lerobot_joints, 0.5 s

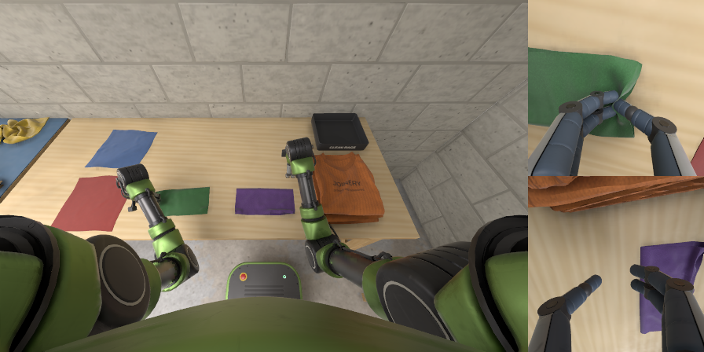R joints -14 12 111 -10 -84 -167, 562 -117 92, 0 0 -100, -100 2 0, 40, tips 0 -29 146, 12 28 146, -12 28 147. L joints 34 7 105 -29 -93 -127, 423 503 21, 1 -10 -99, -7 99 -10, 0, tips 0 5 142, 12 -5 144, -12 -5 144. Torso joints 580. Base. Head 0 58. Camera 102 1 771, 53 0 -85, 0 -100 0
{"right_j1.pos": -14.2, "right_j2.pos": 11.7, "right_j3.pos": 111.1, "right_j4.pos": -9.6, "right_j5.pos": -83.6, "right_j6.pos": -167.2, "right_grip.pos": 31, "right_thumb_x.pos": 0.0, "right_thumb_y.pos": -28.9, "right_thumb_z.pos": 145.6, "right_index_x.pos": 11.5, "right_index_y.pos": 27.6, "right_index_z.pos": 146.5, "right_middle_x.pos": -11.5, "right_middle_y.pos": 27.8, "right_middle_z.pos": 146.7, "left_j1.pos": 34.2, "left_j2.pos": 7.5, "left_j3.pos": 105.2, "left_j4.pos": -29.2, "left_j5.pos": -93.4, "left_j6.pos": -126.7, "left_grip.pos": 0, "left_thumb_x.pos": 0.0, "left_thumb_y.pos": 5.4, "left_thumb_z.pos": 141.7, "left_index_x.pos": 11.5, "left_index_y.pos": -5.5, "left_index_z.pos": 144.2, "left_middle_x.pos": -11.5, "left_middle_y.pos": -5.5, "left_middle_z.pos": 143.9, "t1.pos": 580.0, "forward.pos": 0.0, "left.pos": 0.0, "turn_left.pos": 0.0, "pan.pos": 0.0, "tilt.pos": 58.0}

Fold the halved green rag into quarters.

{"right_j1.pos": -14.2, "right_j2.pos": 11.7, "right_j3.pos": 111.1, "right_j4.pos": -9.6, "right_j5.pos": -83.6, "right_j6.pos": -167.2, "right_grip.pos": 31, "right_thumb_x.pos": 0.0, "right_thumb_y.pos": -28.5, "right_thumb_z.pos": 145.6, "right_index_x.pos": 11.5, "right_index_y.pos": 27.8, "right_index_z.pos": 146.5, "right_middle_x.pos": -11.5, "right_middle_y.pos": 27.7, "right_middle_z.pos": 146.6, "left_j1.pos": 31.8, "left_j2.pos": 6.9, "left_j3.pos": 109.4, "left_j4.pos": -32.9, "left_j5.pos": -95.3, "left_j6.pos": -126.9, "left_grip.pos": 0, "left_thumb_x.pos": 0.0, "left_thumb_y.pos": -10.2, "left_thumb_z.pos": 132.9, "left_index_x.pos": 11.5, "left_index_y.pos": 7.6, "left_index_z.pos": 138.1, "left_middle_x.pos": -11.5, "left_middle_y.pos": 6.8, "left_middle_z.pos": 138.0, "t1.pos": 580.1, "forward.pos": 0.0, "left.pos": 0.0, "turn_left.pos": 0.0, "pan.pos": 0.0, "tilt.pos": 58.0}
